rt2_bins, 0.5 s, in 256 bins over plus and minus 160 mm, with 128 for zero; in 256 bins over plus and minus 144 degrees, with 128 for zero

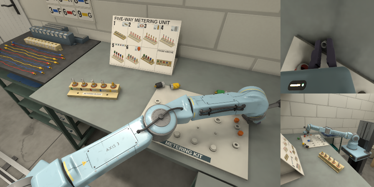R 666 -569 24, 36 -44 -82, -77 -64 0, 13. Base. Camera 118 -313 599, 63 33 -70, 42 -91 -5

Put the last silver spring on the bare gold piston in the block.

0 125 164 175 129 128 131 219 128 128 128
